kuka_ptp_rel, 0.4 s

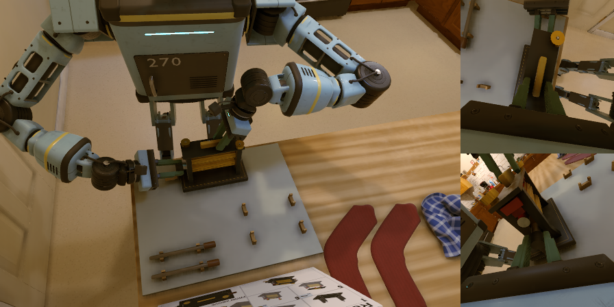R joints 61 49 -79 110 -52 39 -66, 320 -40 71, -22 92 -32, 93 10 -35, 24. L joints 88 48 -79 141 -105 73 7, 306 85 167, 4 -42 -91, -99 -10 1, 28. Torso joints 463. Base. Camera 867 11 872, -59 11 -80, 13 99 4

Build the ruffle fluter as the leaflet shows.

R: PTP_REL {A1 -0.12, A2 1.31, A3 0.88, A4 -0.06, A5 1.15, A6 1.35, A7 -0.85}
R: GRIP(39.2)
L: PTP_REL {A1 3.84, A2 -1.22, A3 3.23, A4 -5.39, A5 6.67, A6 -0.83, A7 -4.11}
L: GRIP(33.7)
